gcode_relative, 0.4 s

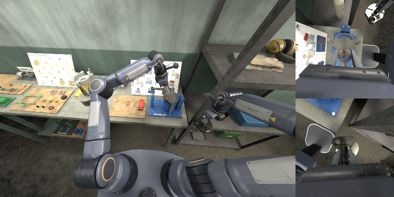R 352 -334 442, 0 0 -100, 54 -84 0, 23. L 519 -93 531, -1 -40 -92, -100 2 0, 41. Base. Head 4 51. Camera 50 3 996, 63 5 -78, 7 -100 0

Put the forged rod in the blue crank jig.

T1 G91 G1 X0.0 Y0.0 Z0.0 A0.0 B0.0 C0.0 S0.0
T2 G91 G1 X0.4 Y-3.1 Z-15.9 A0.0 B0.0 C0.0 S29.3
